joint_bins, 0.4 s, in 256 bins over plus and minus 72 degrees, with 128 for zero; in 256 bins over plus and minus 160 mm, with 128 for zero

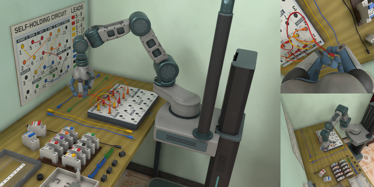R joints 32 -61 26 92 -2 66 18, 550 113 116, -6 -2 -100, 97 22 -6, 0, tips 0 28 121, 10 0 156, 0 46 159, -10 0 156. Torso joints 587. Base. Camera -162 1314 870, 29 -83 -47, -93 -36 6

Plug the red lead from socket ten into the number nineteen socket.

150 120 105 159 128 118 135 0 128 128 128 128 128 128 128 128 128 128 128 128 128 128 128 128
